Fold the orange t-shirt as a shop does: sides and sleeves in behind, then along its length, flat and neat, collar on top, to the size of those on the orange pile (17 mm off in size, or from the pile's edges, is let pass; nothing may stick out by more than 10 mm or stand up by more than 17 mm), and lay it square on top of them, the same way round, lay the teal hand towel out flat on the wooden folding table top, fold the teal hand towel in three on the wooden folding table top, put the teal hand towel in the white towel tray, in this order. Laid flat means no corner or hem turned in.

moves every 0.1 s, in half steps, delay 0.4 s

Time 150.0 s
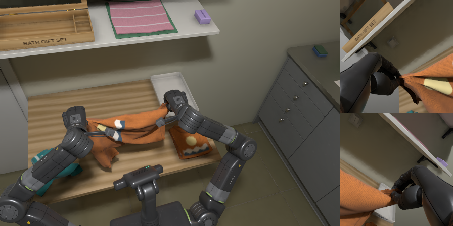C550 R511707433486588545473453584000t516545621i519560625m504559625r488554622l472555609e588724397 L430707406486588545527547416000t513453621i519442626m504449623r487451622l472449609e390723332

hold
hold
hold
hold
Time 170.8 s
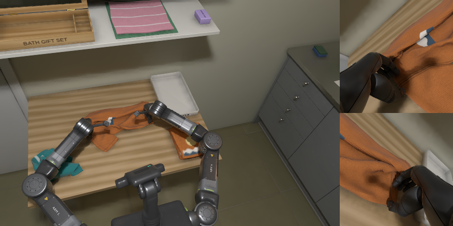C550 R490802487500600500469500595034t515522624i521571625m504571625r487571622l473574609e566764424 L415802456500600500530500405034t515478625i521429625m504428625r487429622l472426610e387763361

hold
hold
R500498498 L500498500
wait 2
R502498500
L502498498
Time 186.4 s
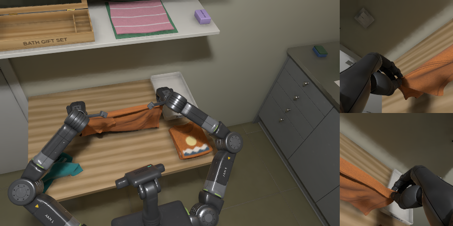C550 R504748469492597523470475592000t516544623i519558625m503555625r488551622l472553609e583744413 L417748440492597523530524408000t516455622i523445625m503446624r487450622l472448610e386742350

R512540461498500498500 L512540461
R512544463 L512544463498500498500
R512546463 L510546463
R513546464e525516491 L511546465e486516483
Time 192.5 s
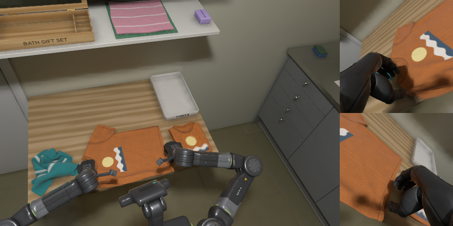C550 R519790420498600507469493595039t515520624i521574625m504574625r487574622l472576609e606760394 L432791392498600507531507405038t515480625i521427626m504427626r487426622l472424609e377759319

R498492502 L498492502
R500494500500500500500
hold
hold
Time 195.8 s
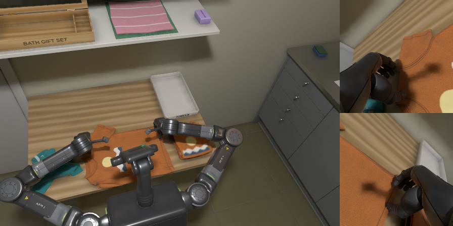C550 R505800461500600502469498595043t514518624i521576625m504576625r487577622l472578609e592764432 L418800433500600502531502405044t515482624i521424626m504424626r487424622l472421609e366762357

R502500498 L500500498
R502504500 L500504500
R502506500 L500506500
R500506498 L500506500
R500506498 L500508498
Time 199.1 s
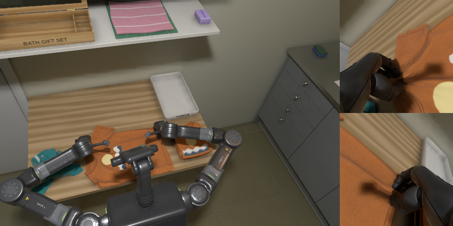C550 R505806461499600502469498595017t516535622i521566624m504568624r487567622l472569609e592767432 L418806434500600502531502405017t516465621i521434624m504431624r487432622l472430609e365766358

Lr500501500
Rt500493501i500502500m500501500r500503500l500503500 Lt500505501i500498500r500497500l500497500
R502506498t500492501i500504500m500503500r500507500l500507500 L501506496498500500500t500507501i500497500m500498500r500494500l500494500
Rt500491501i500505500r500508500l500508500 Lt500507501i500496500r500493500l500493500
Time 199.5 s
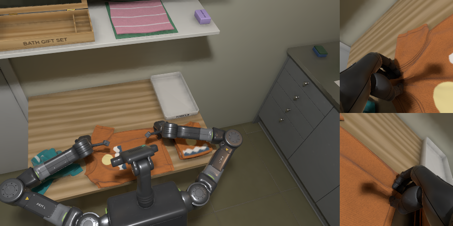C550 R505806461499600502469498595018t516533623i521566625m504567625r487563622l473565609e593767432 L418806433500600503531503405020t516468623i521433625m504432625r487436621l473434609e365766357

Rt500491502m500503501r500505500 Lt500508502i500496501m500498501
Rt499491502i500503501m500503501 Lt500508502
R501504496t500497501i500501500m500501500r500496500l500496500 Lt500502501i500498500r500504500l500503500
Rt500503500i500498500m500499500r500495500l500494500 L500506498t500496499i500502499m500502499r500506500l500506500
Rt501508498i500495499m500497499r500495500 Lt501491498i500505499m500503499
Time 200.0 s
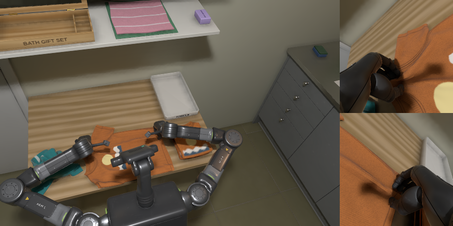C550 R505806461499600502469498595023t515530623i521568625m504569625r487569622l473571609e592767432 L418806433499600503531503405024t515471623i521432625m504431625r487431622l473430609e365766358

Rt501510498i500494499 Lt501490498i500506499
Rt501515496i500492498m500496499 Lt501486496i500507499m500504499
Rt501515495i500491498m500495499r500499500l500499500 Lt502483494i500510498m500505499r500501500l500501500
R502504498t502517493i499489497m500493499r500498500l500498500 Lt502482492i499511497m500506498r500502500
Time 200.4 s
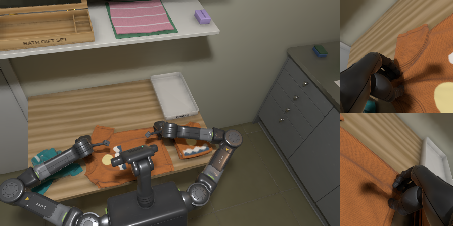C550 R505806461499600502469498595026t515529624i521570625m504570625r487567622l473569609e592767432 L418806433499600502531502405026t515472624i521431625m504430625r487433622l472431609e365766358

Rt501511495r500497500l500497500 Lt501489496m500505499r500503500l500503500
Rt501506498i500494499r500497500l500497500 L501504496t501494498i500507499r500503500
R502504498t500502500i500495499r500497500l500497500 L502506498t500497499i500505499m500502500l500503500
R502506498t500498502i500497500m500500501 Lt500501501i500504500m500501501r500502500l500502500
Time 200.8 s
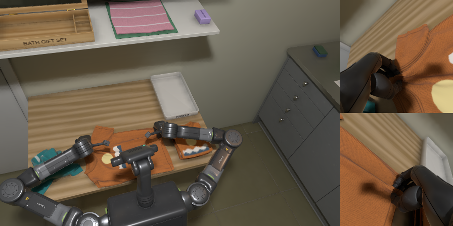C550 R505806461499600502469498595005t516543620i521562623m504565624r487565622l473567609e592768432 L418806434499600502531502405004t516456619i521438623m504435624r487435622l472434609e365766358

Rt499496502i500499500r500498500l500498500 Lt499503502i500502500m500500501r500502500l500502500
Rt499494502r500498500l500498500 Lt499505503i500500501
Rt499494502i500500501m500501501l500498500 Lt499505502r500502500l500502500
Rl500499500 Lr500501500l500501500
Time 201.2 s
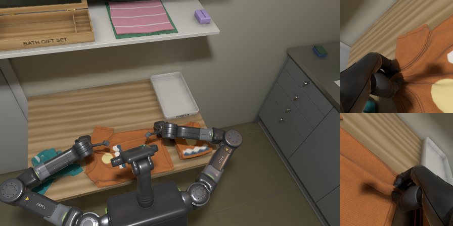C550 R505806461499600502469498595000t516546619i521561624m504561623r487561622l473564609e593768432 L418806433499600503531503405001t517455619i521439624m504438624r487439622l472436609e365766357

Rt500494502i500501501r500501500l500501500 Lt500505502r500499500l500499500
Rt500492503i500502501m500502501r500502500l500502500 Lt500506502i500498501m500498501
Rt500499501i500499500m500500501r500499500l500499500 Lt500500501i500501500m500500501r500501500l500501500
R502506498t501507498i500496499m500498500 L501506496t501494498i500503499m500502499
Rt501510496i500494498m500497499r500497500 Lt501492497i500505499m500503499r500502500
Rt502515494i500491497m500495498l500498500 Lt501487495i500508498m500504499r500502500l500501500
R502504498t502515494i500490497 Lt502483493i500510497m500505499
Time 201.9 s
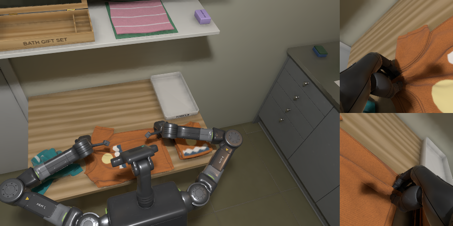C550 R505806461499600503469497595007t516539623i521560625m504561624r487560622l472562609e593768432 L418806434499600503531503405007t515461623i521440625m504438625r487440622l472438609e365766358

Rt502519491i499488495m500495498 Lt503480491i500512496m501506498
Rt502520490i499486495r500499500 Lt503479489i499513495m501507497r500501500l500502500
Rt503520490m501495498l500499500 Lt503478489i499514495
hold
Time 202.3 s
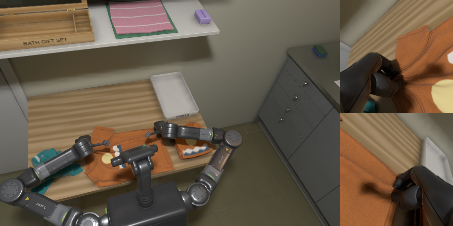C550 R505806461499600502469498595000t516543621i521559624m504559624r487557622l472559609e592768432 L418806434499600503531503405002t516457622i521441624m504440624r487443622l472440609e365766358

R502506498t503521490r500499500 Lr500501500
Ri500485494m500494498
Lm500507498l501501500
Ri499484494r500499500l500499500
Rt502521489 Lt503478489i499515494
Lt503477489m500508497r500501500
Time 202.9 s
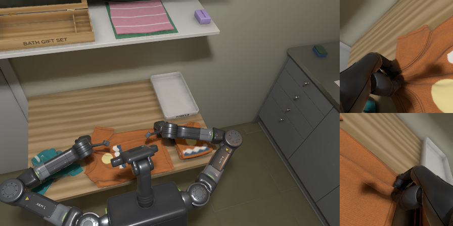C550 R505806461499600502469497595000t516544621i521559625m505558624r487555622l472557609e593768432 L418806433499600503531503405000t516456622i521441625m505441624r487444622l472442609e365766357

hold
R502504500 L502504498
R502494500 L502494498i499516494
R502480500 L500480500t503477488
R502466500m500494498 L500466500l500501500
R502454500 L500454500
R500450500 L500450500502500502500
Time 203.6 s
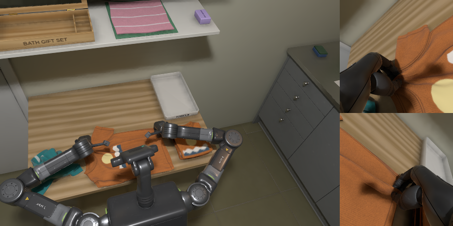C550 R505806461499600502469498595000t516544621i521559625m504558624r487554622l472556609e593768432 L418806433499600503531503405000t516456622i521441625m504441625r487446622l473443609e365766357

R499448504502502502500t503522489m501493497l500499500 L500448502
R497446505506500501500 L499446504505500503500
R499442504509500502500 L497442505509500502500
R497438507511500504500 L495440507511500504500r500501500e503476497
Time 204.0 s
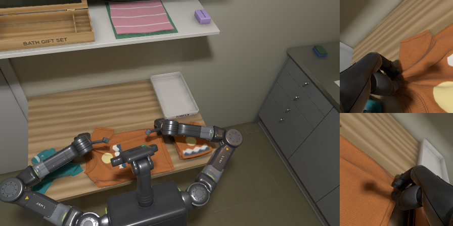C550 R506800461499600502469498595000t516545621i520560625m504557624r487554622l472556609e592765432 L418800434499600502531502405000t516456622i520441625m504441625r487446622l473444609e365764358

R496436509511500504500i500483494r500499500 L496436509511500504500e504476499
R492436512513500503500 L494434511511500504500e506474501
R491434514513500503500 L493434514513500503500
R491432516513500505500i498483493 L491432516513500505500
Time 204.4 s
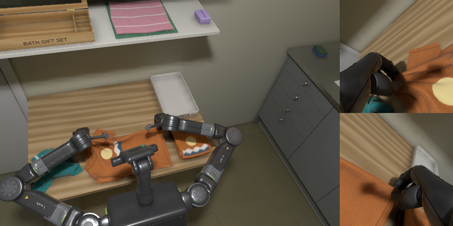C550 R505791462499600505469495595000t516545621i520560625m505557624r487554622l472555609e591761432 L418791435498600505531506405000t516456622i520441625m504441625r487446622l473444609e366760358

R492432518513500505500 L491432516515500505500
R490432521515500505500 L492432518515500505500
R491430523517500504500 L490432521517500504500
R489432523517500504500 L489432523517500504500
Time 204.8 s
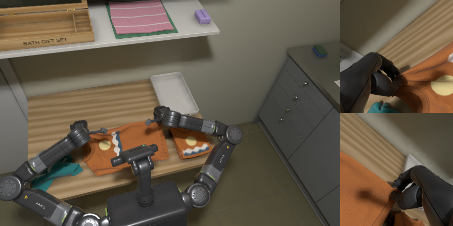C550 R503777466496599514470485594000t516546621i523559626m505558625r487553622l472555609e589757432 L416777438495599514530515406000t516456622i520441625m504441625r487447622l473444609e367756358

R489432525518500506500e487476499 L489432525518500506500e512478508
R487434527518500506500 L490432529518500506500t503477488e509478504
R488434531518500506500 L488434531518500506500
R487436534518500506500 L486436532517500504500
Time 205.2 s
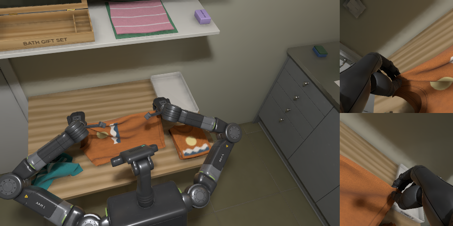C550 R501764470493597524470475592000t516546621i522559626m505558625r487553622l472555609e587753433 L414764442492597524530526408000t516456622i520441625m504441625r487447622l473444609e369752359

R485436534518500506500 L487436534517500504500
R487440534517500504500 L487440534517500504500
R487442534517500504500 L487444534518500506500
R487448536517500504500 L487448534518500506500
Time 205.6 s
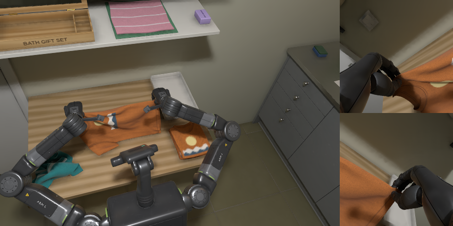C550 R499751477489593535471464589000t516546621i522559626m505558625r487553622l472555609e584748433 L411751449488593535528537411000t516456622i520441625m504441625r487447622l473444609e371748360

R487452536518500506500 L487452536518500506500
R487456536518500506500 L487456536517500504500
R487458536518500506500 L487458536517500504500e508492509
R487462536517500504500 L487462536515500505500
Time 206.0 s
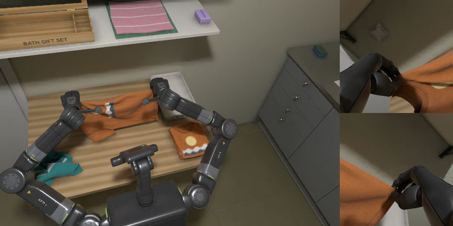C550 R496741483486589543473455585000t516546621i522560626m505558625r487553622l472555609e580745433 L409741455486589544527546415000t516455622i520441625m504441625r487447622l473444609e373746363

R487466534515500505500 L487464534515500505500
R489470533513500505500 L489468533515500505500
R489472533513500505500 L488472531513500505500
R490474531513500503500 L490474529513500503500
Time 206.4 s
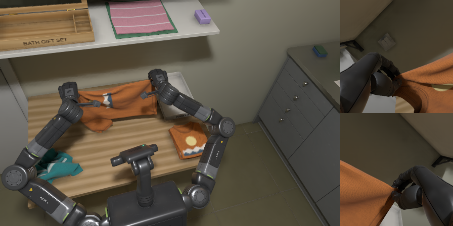C550 R493731492483582554475443578000t516546621i522560626m505558625r487553622l472555609e576744434 L405731464482582554525557422000t516455622i520441625m504441625r487447622l473444609e374745365

R491476524511500504500 L491478524511500504500
R495484513 L495486515
R499492504 L497492507
L502496500502500500500
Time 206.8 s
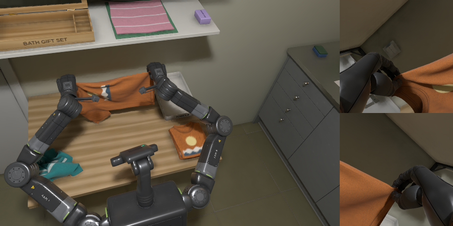C550 R490726499480577561476436573000t516546621i522560626m505558625r487553622l472555609e573743435 L403726471480576561523564427000t516455622i520441625m504441625r487447622l473444609e376744367

R502498498
hold
hold
hold
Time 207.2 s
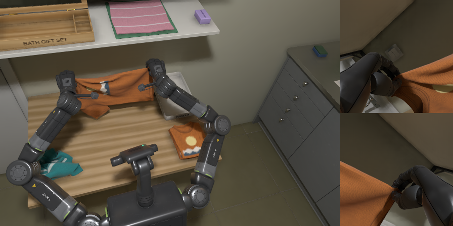C550 R489723502479574564477433571000t516546621i522560626m505558625r487553622l472555609e571743436 L402723474479574564522567429000t516455622i520441625m504441625r487447622l473444609e377744369

hold
hold
hold
hold
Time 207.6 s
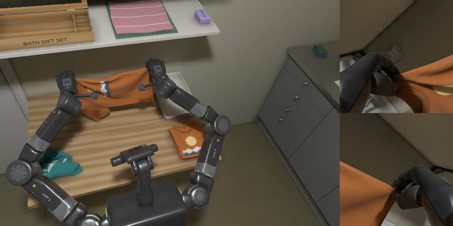C550 R489723502479574564477433571000t516546621i522560626m505558625r487553622l472555609e571743436 L402723474479574564522568430000t516455622i520441625m504441625r487447622l473444609e377744369

hold
hold
hold
hold
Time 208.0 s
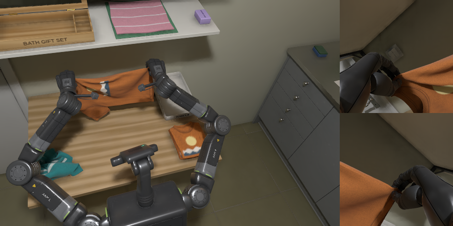C550 R489723502479574564477433571000t516546621i522560626m505558625r487553622l472555609e572743436 L402723474479574564522568430000t516455622i520441625m504441625r487447622l473444609e377744369

hold
hold
hold
hold
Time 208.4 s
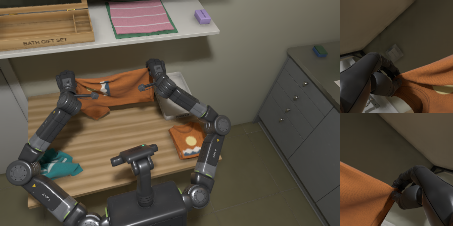C550 R489723502479574564477433571000t516546621i522560626m505558625r487553622l472555609e572743436 L402723474479574564522568430000t516455622i520441625m504441625r487447622l473444609e377744369

hold
hold
hold
hold
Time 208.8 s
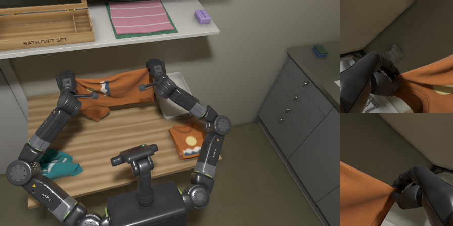C550 R489723502479574564477433571000t516546621i522560626m505558625r487553622l472555609e572743436 L402723474479574564522568430000t516455622i520441625m504441625r487447622l473444609e377744369

hold
R496490511504500501500 L496492509502500502500
R491484524509500502500 L491484524507500503500
R488480537511500502500 L484480538509500502500
R485480544511500504500 L481478545511500504500
R484478550513502503500 L480478549513500503500e518500525
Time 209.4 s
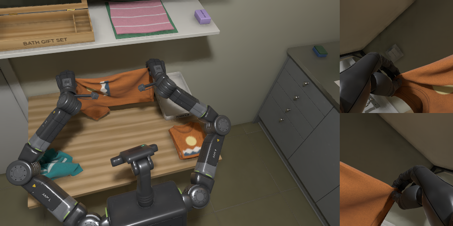C550 R489723502479574564477433571000t516546621i522560626m505558625r487553622l472555609e572743436 L402723474479574564522568430000t516455622i520441625m504441625r487447622l473444609e377744369

R481476555513500505500 L481476553515500503500
R482478559515500505500 L478478558515500505500
R481480562515500505500 L478482560515500505500
R481484562515500505500 L481484562515500505500
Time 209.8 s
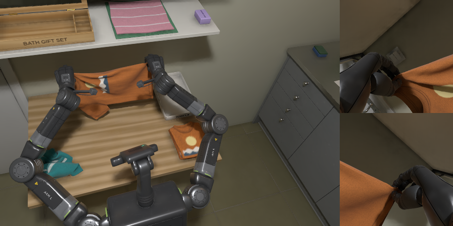C550 R487720509478570568478429567000t516546621i522560626m505558625r487553622l472555609e568743437 L399720481478570568521571433000t516455622i520441625m504441625r487447622l473444609e379744373

R482484559515500505500 L482484559515500503500
R483488555513500505500 L483486555513498503500
R484488550511500504500 L484488550511498504500
R487490544511500504500 L485492546511500504500e536500533
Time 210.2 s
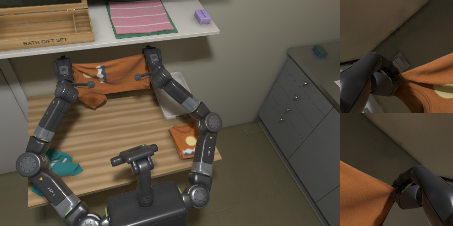C550 R483716521477563574480422560000t516546621i522560626m505558625r487553622l472555609e561744439 L395716492476563574519578440000t516455622i520441625m504441625r487447622l473444609e384745378

R490492537 L488494537509500502500
R494496522507502503500 L492494520507500503500
hold
hold
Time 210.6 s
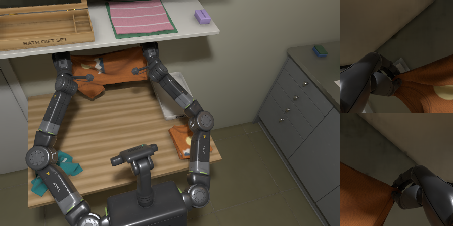C550 R479714533475556579483417554000t516547621i522560626m505558625r487553622l472555609e552744440 L391714504474557578518582446000t516455622i520441625m504441625r487447622l473444609e390745386

R502498498500500500500
R502498498 L502498498
hold
hold
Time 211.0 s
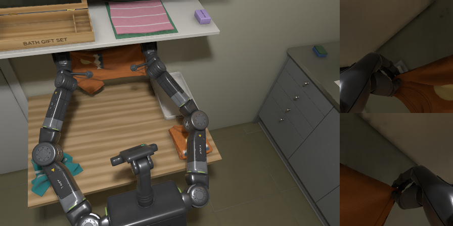C550 R477713538474552581484415550000t516547621i522560626m505558625r487553622l472555609e547745440 L389713510474553581516585450000t516455622i520440625m504441625r487447622l473444609e394745389

hold
hold
R503496495 L503496495
hold
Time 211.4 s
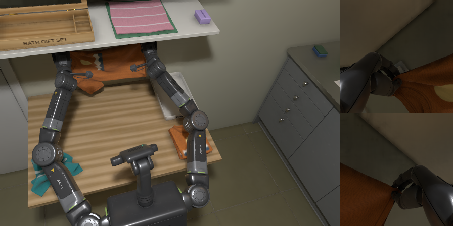C550 R477713538474553581484415550000t516547621i522560626m505558625r487553622l472555609e547745440 L389713510474553581516585450000t516455622i520440625m504441625r487447622l473444609e394745389

hold
hold
hold
R501508494 L501506494500500498500
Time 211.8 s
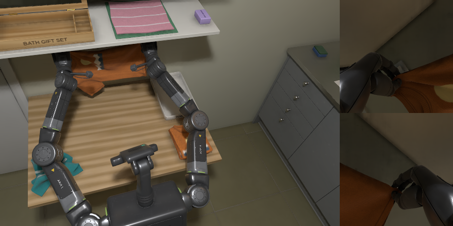C550 R477713538474553581484415550000t516547621i522560626m505558625r487553622l472555609e547745440 L389713510474553581516585450000t516455622i520440625m504441625r487447622l473444609e394745389

R502518491498500500500 L502516491498500498500
R503528487496498499500 L503526487496500499500
R505528485496498499500 L507528484496500499500
R506528480495498497500 L508530480496500499500
